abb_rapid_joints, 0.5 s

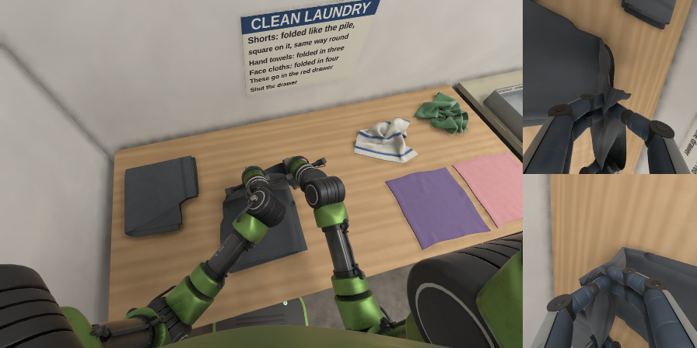R joints -8 -16 124 15 -45 157, 501 -138 985, 42 7 -90, -82 -40 -42, 0, tips 0 -8 143, 12 6 144, -12 7 144. L joints -47 -4 112 -54 -71 -121, 477 -7 984, 42 7 -90, 88 19 43, 0, tips 0 7 140, 12 -10 145, -12 -11 145. Torso joints 716. Base. Head -5 60. Camera 98 -6 1705, 50 -4 -87, -9 -100 0
T_ROB_R: MoveAbsJ [-8.5,-16.0,124.2,15.0,-44.6,157.1], vmax, fine, tool0;
T_ROB_R: g_MoveTo 0.0;
T_ROB_R: Set_thumb [0.0,-7.9,142.7];
T_ROB_R: Set_index [11.5,6.1,144.0];
T_ROB_R: Set_middle [-11.5,7.0,144.2];
T_ROB_L: MoveAbsJ [-46.9,-3.5,112.5,-54.3,-71.3,-120.8], vmax, fine, tool0;
T_ROB_L: g_MoveTo 0.2;
T_ROB_L: Set_thumb [0.0,6.7,140.4];
T_ROB_L: Set_index [11.5,-10.0,144.5];
T_ROB_L: Set_middle [-11.5,-11.1,145.0];
Set_torso [715.8];
Set_base [0.0,0.0,0.0];
Set_head [-4.9,60.0];

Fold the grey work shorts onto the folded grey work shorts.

T_ROB_R: MoveAbsJ [-7.7,-30.7,131.6,19.4,-35.6,151.7], vmax, fine, tool0;
T_ROB_R: Set_thumb [0.0,9.9,133.3];
T_ROB_R: Set_index [11.5,-6.0,138.5];
T_ROB_R: Set_middle [-11.5,-6.1,137.9];
T_ROB_L: MoveAbsJ [-60.3,-9.8,116.2,-63.2,-79.8,-111.4], vmax, fine, tool0;
T_ROB_L: g_MoveTo 0.0;
T_ROB_L: Set_thumb [0.0,-5.8,134.4];
T_ROB_L: Set_index [11.5,4.1,137.9];
T_ROB_L: Set_middle [-11.5,3.9,138.2];
Set_base [-0.1,0.1,0.0];
Set_head [-4.8,60.0];
